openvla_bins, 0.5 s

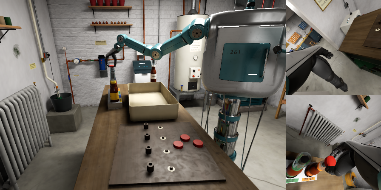R -244 -235 1265, 4 93 37, -94 -10 34, 34, tips 16 22 124, 24 71 125, 6 71 125. L 511 14 510, 2 94 34, 37 -32 87, 96, tips 15 12 123, 21 -106 124, 4 -106 125. Base. Camera 453, -1 -94 -34

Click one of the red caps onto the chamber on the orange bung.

128 136 131 128 128 128 49 128 128 128 128 128 128 128 128 128 128 128 128 128 128 128 255 128 128 128 128 128 128 128 128 128 128 128 128
